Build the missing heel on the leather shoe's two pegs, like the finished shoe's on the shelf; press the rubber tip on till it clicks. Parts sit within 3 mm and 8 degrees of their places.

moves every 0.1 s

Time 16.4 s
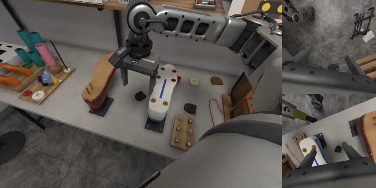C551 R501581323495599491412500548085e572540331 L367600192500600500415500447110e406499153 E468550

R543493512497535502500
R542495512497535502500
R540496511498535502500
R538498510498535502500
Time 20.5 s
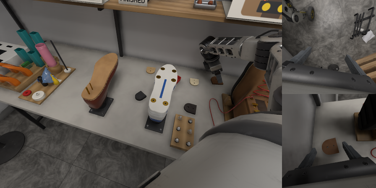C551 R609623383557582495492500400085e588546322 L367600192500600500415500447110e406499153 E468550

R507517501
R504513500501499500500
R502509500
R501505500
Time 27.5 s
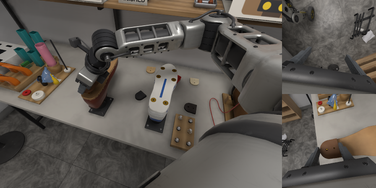C551 R449588331446582516529501596060e550540335 L367599192500600500415500447110e407499153 E468550

hold
R500507500
R500515500
R500517500e500504499
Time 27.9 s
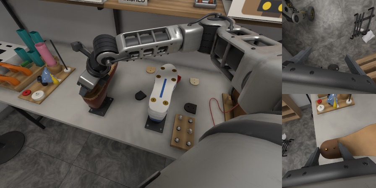C551 R449592331446583516529501596060e550541335 L367599192500600500415500447110e407499153 E468550

R500514500
R500509500
R500506500
R500502500
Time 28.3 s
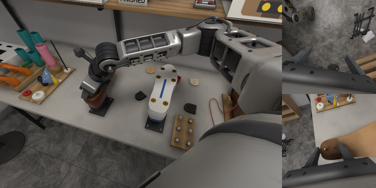C551 R449596332446582516529500596060e550543334 L367600192500600500415500447110e406499153 E468550

hold
hold
R500501500500500500520
hold
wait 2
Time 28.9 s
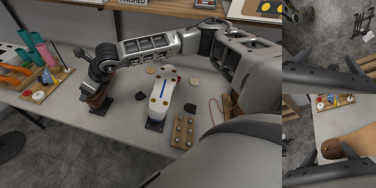C551 R449596331446582516529500596079e550543335 L367600193500600500415500447110e406499153 E468550

R502498502
R503493501
R509484500499503499500
R519475499499508498500
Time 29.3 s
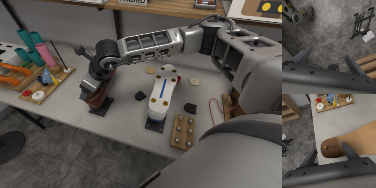C551 R450594331446583516530501595080e551542335 L367600192500600500415500447110e406499153 E468550

R531479503498515496500
R543491510496523493500
R548504519495526491500
R546510528495522491500
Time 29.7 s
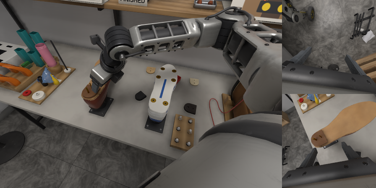C551 R468588335461588527557501582080e560538334 L367600192500600500415500447110e406499153 E468550

R541514534494516492500e524497495
R536515538494512494500e520496495
R531516540495509495500
R527516542496507495500
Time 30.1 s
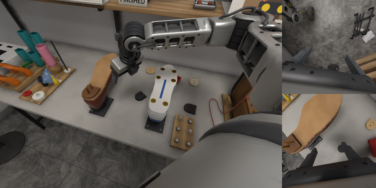C551 R483594351474593525572501569080e569538332 L367600192500600500415500447110e406499153 E468550

R524518544496508496500
R521521544497511498500
R518523544499514499500
R515526544501518499500
